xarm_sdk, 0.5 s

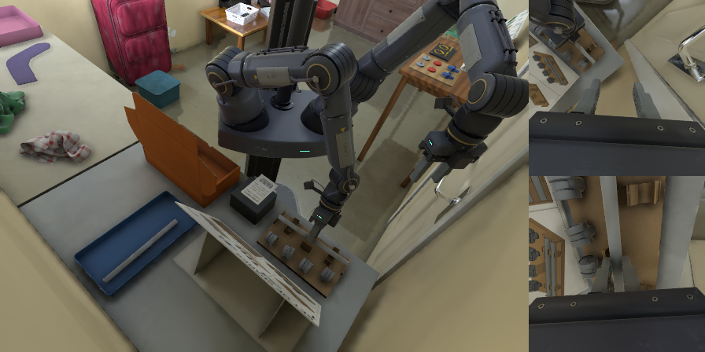R 437 70 67, 34 -24 -91, -63 66 -41, 15. L 462 251 403, 0 0 -100, 0 100 0, 46. Base. Camera 857 -229 868, -63 16 -76, 9 99 13
right.set_servo_cartesian([437.0, 70.3, 67.2, -155.7, 4.0, -134.1])
right.set_gripper_position(114)
left.set_servo_cartesian([461.7, 251.3, 402.6, -179.8, 0.0, 180.0])
left.set_gripper_position(358)
base.move(0.0, 0.0, 0.0)

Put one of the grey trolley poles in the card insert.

right.set_servo_cartesian([436.9, 70.4, 60.3, -155.7, 4.0, -134.1])
right.set_gripper_position(0)
left.set_servo_cartesian([461.4, 251.0, 402.8, -179.8, 0.0, 180.0])
base.move(0.2, -0.2, 0.0)
